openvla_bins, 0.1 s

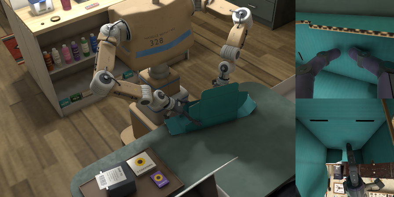R 231 71 1678, 81 30 51, -24 -62 75, 126, tips 0 -86 138, 0 83 140. L 342 59 1724, -19 90 40, 93 4 36, 10, tips 0 13 145, 0 -14 147. Base. Camera 1196, -9 -77 -64

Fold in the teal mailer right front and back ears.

127 127 128 128 128 128 255 128 129 129 128 127 129 128 128 128 128 128 128 62 128 128 128 128 128 128 128 128 128
